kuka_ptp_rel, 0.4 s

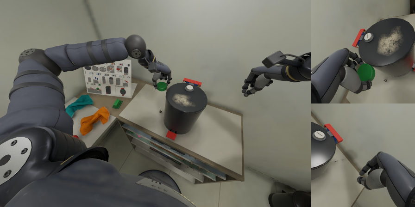R joints 92 51 -71 113 74 -83 45, 531 -171 350, -1 0 -100, 96 29 -1, 0, tips 15 38 125, 16 56 125, 7 44 74, -10 40 66, -22 39 59. L joints 97 60 -88 117 85 -60 20, 502 169 287, 0 0 -100, -76 65 0, 29, tips 15 -17 124, 16 -76 125, 6 -45 63, -10 -43 56, -22 -42 51. Torso joints 769. Base. Camera 119 32 635, 58 26 -77, 41 -91 0

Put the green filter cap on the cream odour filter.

R: PTP_REL {A1 0.11, A2 0.02, A3 0.03, A4 0.13, A5 0.07, A6 -0.10, A7 0.10}
L: PTP_REL {A1 -0.07, A2 -16.05, A3 2.69, A4 -14.64, A5 8.42, A6 -0.96, A7 -13.71}
L: GRIP(14.0)
